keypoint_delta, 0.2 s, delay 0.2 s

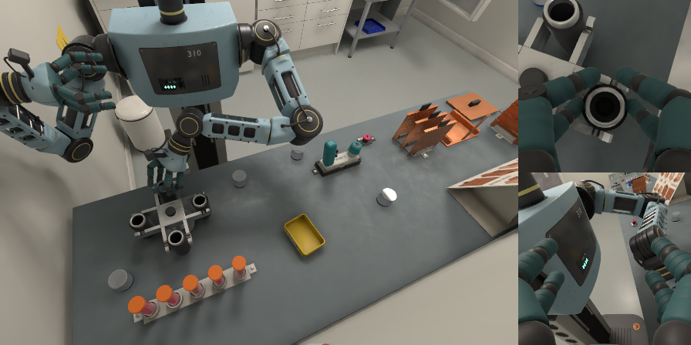R -336 354 480, 90 16 41, 35 29 -89, 85, tips 19 -51 131, 19 51 131, -19 51 131, -19 -51 131. L -266 629 374, -49 76 -44, -67 0 74, 12, tips 19 17 128, 19 -11 126, -19 -28 131, -19 29 131. Base. Camera 1541, 3 82 57, 100 -4 0

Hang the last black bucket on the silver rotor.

R500500500502501496499499504t500500500i500500499m500500499r500500499 L500500500490501511510501489t500509501i500488503m500505499r500493498
